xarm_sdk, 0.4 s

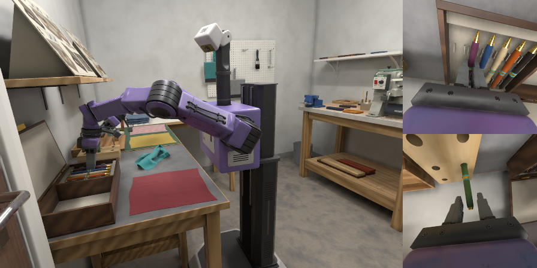R 624 -173 133, 79 20 -58, -24 97 0, 34. L 606 47 60, 18 1 -98, -6 100 0, 12. Base. Camera 368 905 376, -22 -94 -26, -97 24 -5
right.set_servo_cartesian([623.8, -172.5, 133.0, 179.6, 54.7, -166.6])
right.set_gripper_position(310)
left.set_servo_cartesian([606.3, 46.9, 60.3, 179.9, 10.2, -176.5])
left.set_gripper_position(111)
base.move(0.0, 0.0, 0.0)

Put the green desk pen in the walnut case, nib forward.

right.set_servo_cartesian([623.9, -172.6, 132.8, 179.6, 54.7, -166.6])
right.set_gripper_position(57)
left.set_servo_cartesian([606.3, 46.9, 59.4, 180.1, 9.7, -176.5])
left.set_gripper_position(247)
